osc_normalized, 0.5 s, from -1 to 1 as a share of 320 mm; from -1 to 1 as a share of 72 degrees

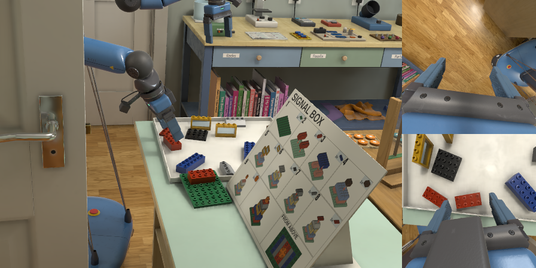R 393 -234 59, 41 21 -89, 46 -89 0, 83. L 520 342 197, 14 0 -99, -68 -73 -10, 94. Base. Camera 470 -1627 673, 0 91 -41, 100 3 7

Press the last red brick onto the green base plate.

[-0.005, 0.011, -0.016, -0.002, 0.003, 0.000, -0.76, 0.000, 0.000, 0.000, 0.000, 0.000, 0.000, -1.00, 0.000, 0.000, 0.000]
